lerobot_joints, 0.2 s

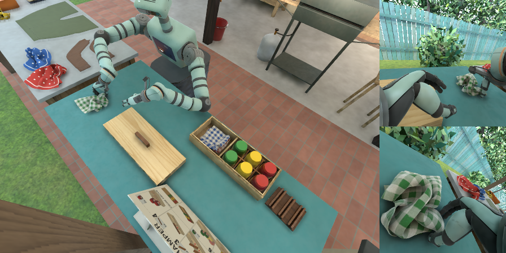R joints 110 31 -82 76 111 -131 169, 643 -58 795, 0 0 -100, 57 -82 0, 46, tips 13 10 104, 18 69 105, 3 69 106. L joints 49 60 -7 115 94 -70 82, 590 170 891, 1 -79 -62, -100 -1 0, 40, tips 13 -13 105, 18 -65 105, 4 -65 105. Torso joints 90. Base. Camera 883 836 1646, -44 -33 -83, -68 73 7
{"right_j1.pos": 110.3, "right_j2.pos": 30.7, "right_j3.pos": -81.6, "right_j4.pos": 76.0, "right_j5.pos": 110.8, "right_j6.pos": -130.6, "right_j7.pos": 169.1, "right_grip.pos": 57, "right_thumb_x.pos": 12.7, "right_thumb_y.pos": 9.8, "right_thumb_z.pos": 104.5, "right_index_x.pos": 17.8, "right_index_y.pos": 68.6, "right_index_z.pos": 105.2, "right_middle_x.pos": 3.2, "right_middle_y.pos": 68.6, "right_middle_z.pos": 105.5, "left_j1.pos": 49.3, "left_j2.pos": 60.2, "left_j3.pos": -7.3, "left_j4.pos": 114.9, "left_j5.pos": 94.5, "left_j6.pos": -69.6, "left_j7.pos": 81.6, "left_grip.pos": 49, "left_thumb_x.pos": 12.6, "left_thumb_y.pos": -13.2, "left_thumb_z.pos": 104.7, "left_index_x.pos": 17.7, "left_index_y.pos": -65.3, "left_index_z.pos": 105.3, "left_middle_x.pos": 3.6, "left_middle_y.pos": -65.4, "left_middle_z.pos": 105.1, "t1.pos": 89.9, "forward.pos": 0.0, "left.pos": 0.0, "turn_left.pos": 0.0}

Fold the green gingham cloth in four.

{"right_j1.pos": 110.2, "right_j2.pos": 31.0, "right_j3.pos": -81.6, "right_j4.pos": 76.3, "right_j5.pos": 110.8, "right_j6.pos": -130.6, "right_j7.pos": 169.2, "right_grip.pos": 57, "right_thumb_x.pos": 12.3, "right_thumb_y.pos": 9.5, "right_thumb_z.pos": 104.1, "right_index_x.pos": 17.8, "right_index_y.pos": 68.3, "right_index_z.pos": 105.3, "right_middle_x.pos": 3.2, "right_middle_y.pos": 68.0, "right_middle_z.pos": 105.5, "left_j1.pos": 49.5, "left_j2.pos": 60.1, "left_j3.pos": -7.4, "left_j4.pos": 114.9, "left_j5.pos": 94.4, "left_j6.pos": -69.6, "left_j7.pos": 81.8, "left_grip.pos": 49, "left_thumb_x.pos": 12.6, "left_thumb_y.pos": -13.6, "left_thumb_z.pos": 104.7, "left_index_x.pos": 17.8, "left_index_y.pos": -65.0, "left_index_z.pos": 105.3, "left_middle_x.pos": 3.5, "left_middle_y.pos": -65.3, "left_middle_z.pos": 105.1, "t1.pos": 89.9, "forward.pos": 0.0, "left.pos": -0.1, "turn_left.pos": 0.0}
